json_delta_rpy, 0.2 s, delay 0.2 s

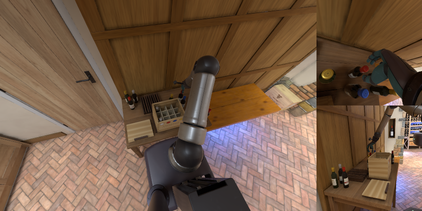R 623 -275 201, -1 0 -100, 91 -42 0, 45, tips 15 17 125, 23 77 125, 6 77 125, -10 40 66, -21 39 60. Base. Camera 11 134 991, 53 -14 -84, -26 -97 0

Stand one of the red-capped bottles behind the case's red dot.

{"arm": {"position": {"x": 2.0, "y": -0.5, "z": -16.7}, "grip": 0.27, "thumb": {"thumb_x": 0.0, "thumb_y": 13.1, "thumb_z": 0.1}, "index": {"index_x": -0.5, "index_y": -11.2, "index_z": 0.9}, "middle": {"middle_x": 0.0, "middle_y": -11.2, "middle_z": 1.0}}}
